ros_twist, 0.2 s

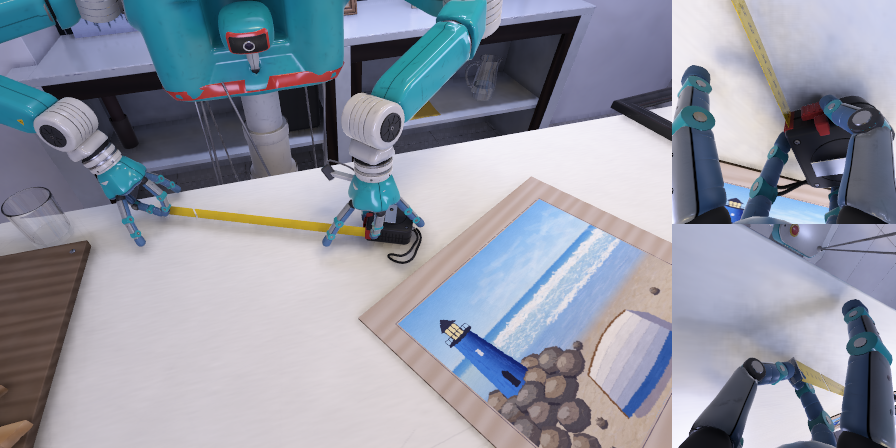R 353 -242 20, 15 39 -91, 35 84 42, 0, tips 0 4 117, 75 0 122, 0 12 121, -75 0 122. L 533 147 31, 11 1 -99, -99 1 -11, 35, tips 0 52 124, 86 0 116, 0 4 123, -86 0 117. Camera 983 -11 532, -70 14 -71, 23 97 -4

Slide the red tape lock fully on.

right_twist: {linear: {x: 0.000, y: 0.000, z: 0.000}, angular: {x: 0.00, y: 0.00, z: 0.00}}
right_gripper: {position: 0.000}
right_thumb: {thumb_x: 0.000, thumb_y: -0.024, thumb_z: 0.021}
right_index: {index_x: 0.000, index_y: 0.000, index_z: 0.000}
right_middle: {middle_x: 0.000, middle_y: 0.046, middle_z: 0.054}
right_ring: {ring_x: 0.000, ring_y: 0.000, ring_z: 0.000}
left_twist: {linear: {x: 0.000, y: 0.000, z: 0.000}, angular: {x: 0.00, y: 0.00, z: 0.00}}
left_gripper: {position: 0.021}
left_thumb: {thumb_x: 0.000, thumb_y: 0.052, thumb_z: 0.017}
left_index: {index_x: 0.000, index_y: 0.000, index_z: 0.000}
left_middle: {middle_x: 0.000, middle_y: -0.044, middle_z: 0.049}
left_ring: {ring_x: 0.005, ring_y: 0.000, ring_z: 0.001}
